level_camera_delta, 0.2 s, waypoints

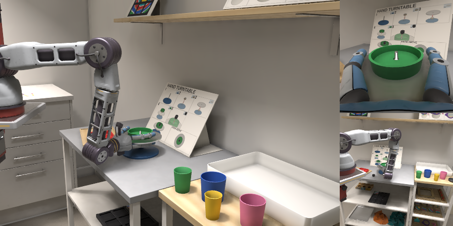R -129 439 1388, 60 -2 80, 80 0 -60, 126, tips 18 -74 147, 18 74 147, -18 72 148, -18 -72 148. Base. Camera 523, 0 24 97, 100 -1 0

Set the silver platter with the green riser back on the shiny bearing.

R500500500500500500500t500500500i500500500m500503499r500498499
